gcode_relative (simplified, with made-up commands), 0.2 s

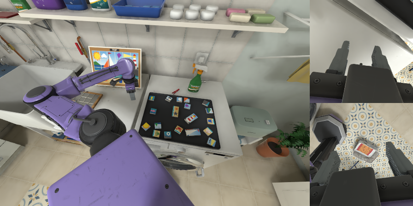R 258 -561 464, 0 0 -100, 0 -100 0, 94. L 285 504 89, -1 1 -100, -48 -88 -1, 48. Base. Head 50 52. Camera 98 58 609, 39 47 -79, 77 -64 0

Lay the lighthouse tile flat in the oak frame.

T2 G91 G1 X35.7 Y-47.4 Z0.0 A0.1 B0.0 C3.1 S47.7
